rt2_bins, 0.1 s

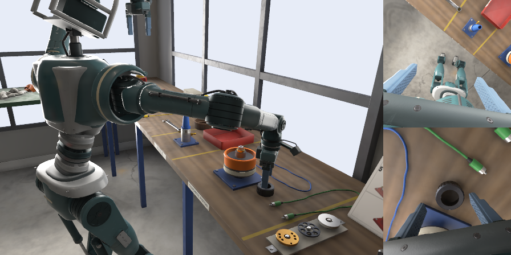R 391 -538 55, 1 1 -100, -96 -29 -1, 82. L 398 125 530, 0 0 -100, 0 -100 0, 110. Base. Camera -443 -896 568, 71 61 -35, 65 -76 0

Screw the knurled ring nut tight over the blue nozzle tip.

0 127 128 123 127 128 128 64 128 128 128 128 128 128 0 128 128 128
